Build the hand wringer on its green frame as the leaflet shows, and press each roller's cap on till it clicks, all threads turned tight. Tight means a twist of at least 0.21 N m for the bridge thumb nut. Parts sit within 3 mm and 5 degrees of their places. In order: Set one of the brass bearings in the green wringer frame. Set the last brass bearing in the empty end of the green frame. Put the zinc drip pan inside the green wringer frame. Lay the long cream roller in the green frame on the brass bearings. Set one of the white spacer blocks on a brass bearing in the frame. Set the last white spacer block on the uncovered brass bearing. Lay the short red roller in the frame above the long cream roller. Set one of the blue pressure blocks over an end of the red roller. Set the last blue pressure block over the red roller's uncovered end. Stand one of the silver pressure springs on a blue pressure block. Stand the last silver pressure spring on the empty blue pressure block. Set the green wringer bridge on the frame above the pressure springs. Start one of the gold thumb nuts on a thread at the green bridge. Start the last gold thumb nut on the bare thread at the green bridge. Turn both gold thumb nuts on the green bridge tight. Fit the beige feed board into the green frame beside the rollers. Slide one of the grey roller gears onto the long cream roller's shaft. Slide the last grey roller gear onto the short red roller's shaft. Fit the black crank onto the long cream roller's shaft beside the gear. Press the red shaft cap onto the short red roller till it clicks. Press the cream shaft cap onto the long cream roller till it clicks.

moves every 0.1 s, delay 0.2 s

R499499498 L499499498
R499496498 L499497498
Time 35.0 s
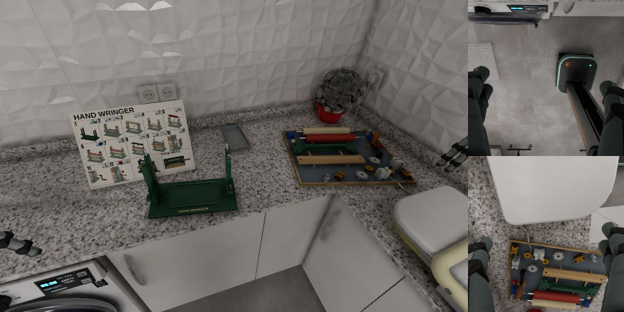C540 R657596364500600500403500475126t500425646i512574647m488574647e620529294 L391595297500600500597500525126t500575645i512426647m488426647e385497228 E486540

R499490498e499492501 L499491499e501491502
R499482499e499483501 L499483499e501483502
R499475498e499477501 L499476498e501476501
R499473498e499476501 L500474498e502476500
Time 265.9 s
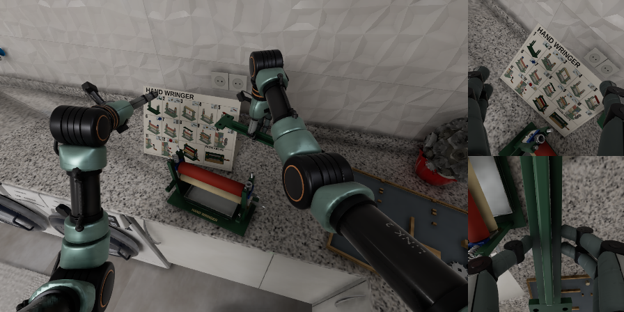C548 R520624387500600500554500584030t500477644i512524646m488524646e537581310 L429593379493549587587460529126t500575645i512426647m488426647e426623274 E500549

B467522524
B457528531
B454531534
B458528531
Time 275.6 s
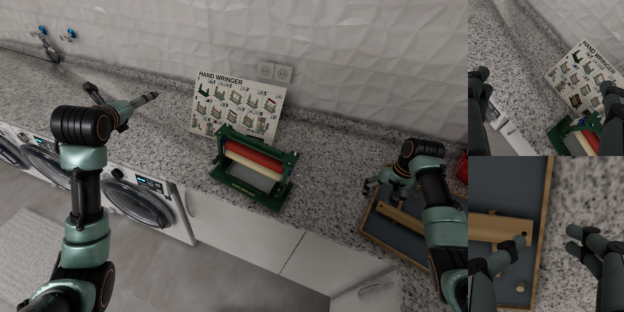C548 R626667353500600500411500546047t500467646i512531647m488531647e603608277 L429593380493549587587460529126t500575645i512426647m488426647e426623275 E500549

hold
B500499496
B501495484
B502490467
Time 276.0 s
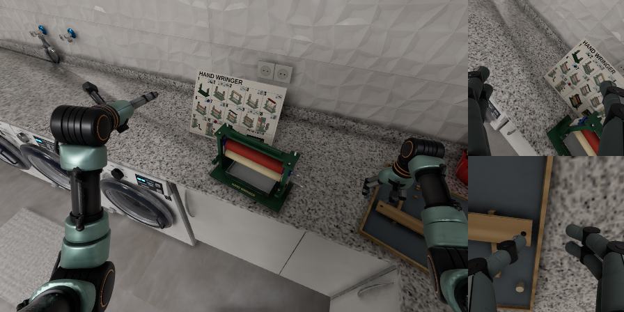C548 R626667353500600500411500546047t500467646i512531647m488531647e604608277 L429593380493549587587460529126t500575645i512426647m488426647e426623275 E500549

B504484451
B504481439
B504478431
B504478428
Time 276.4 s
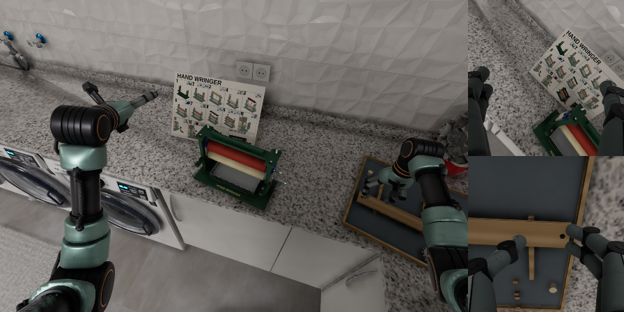C548 R627667353500600500411500546047t500467646i512531647m488531647e604608277 L429593380493549587587460529126t500575645i512426647m488426647e427623275 E500549

B504479433
B504482441
B503486454
B502491468
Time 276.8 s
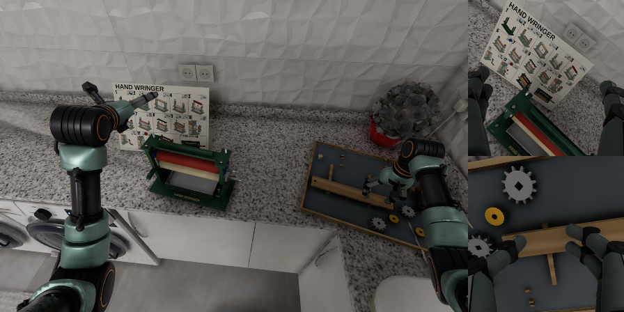C548 R626667353499600500411499546047t500467646i512531647m488531647e602608276 L428593380493549587587461529126t500575645i512426647m488426647e425623275 E500549

hold
hold
hold
hold
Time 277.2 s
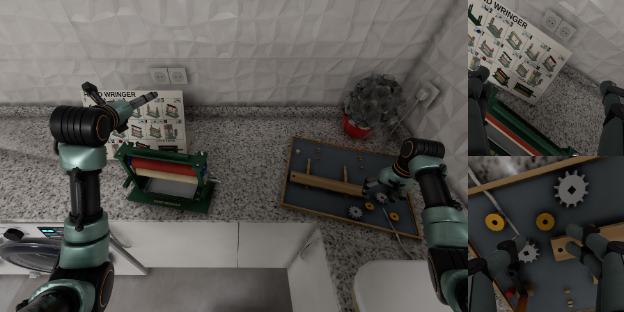C548 R626667353499600500411499546047t500467646i512531647m488531647e602608276 L428593380493549587587460530126t500575645i512426647m488426647e424622275 E500549

hold
hold
hold
hold
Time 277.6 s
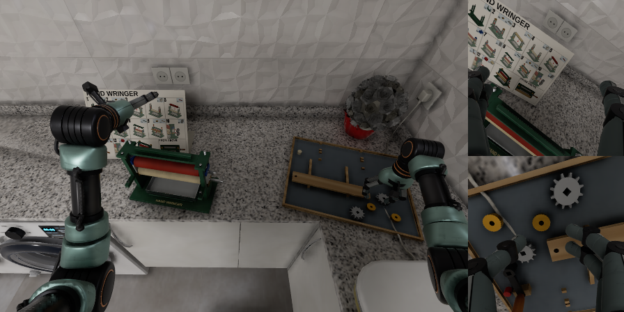C548 R626667353500600500411500546047t500467646i512531647m488531647e603608277 L429593380493549587587460529126t500575645i512426647m488426647e426623275 E500549

hold
hold
R500508496t500501500i500499500m500499500
R501518494500501500500t500508498i500494499m500494499
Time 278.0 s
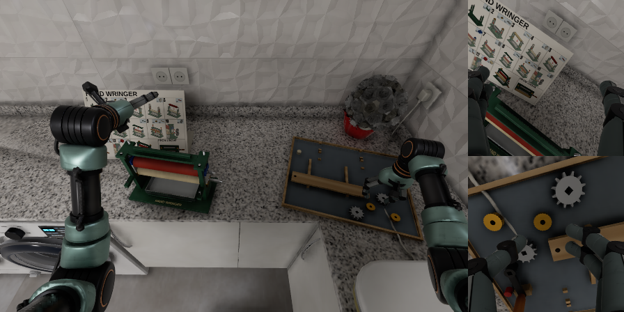C548 R626667353500600500411500546047t500467646i512531647m488531647e604608277 L429593380493549587587460529126t500575645i512426647m488426647e426623275 E500549

R501526494t500504500i500497500m500497500
R501526495500501499500t500507498i500495499m500495499
R500523497t500515496i500488497m500488497
R499518498t500503500i500497500m500498500
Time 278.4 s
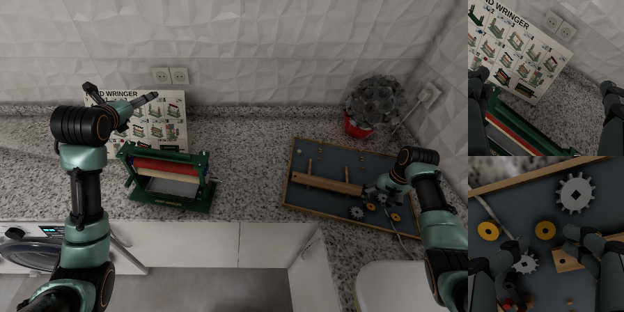C548 R627678351500600500412500547036t500474644i512527646m488527646e602610276 L429593380493549587587460529126t500575645i512426647m488426647e426623275 E500549

R499509499t500496502i500502501m500502501
Rt500491503
R499499499
hold
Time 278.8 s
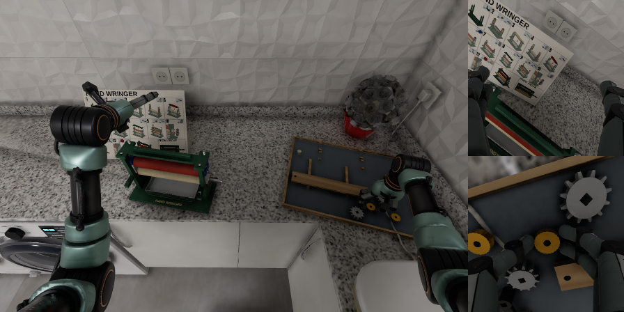C548 R627682351500600500412500548034t500474645i512525646m488526646e600610277 L429593380493549587587460529126t500575645i512426647m488426647e426623275 E500549

Rt500505500i500496500m500496500
Rt500511500i500489500m500489500
Rt500507498i500495499m500495499
Rt500503500i500498500m500498500
Ri500495500
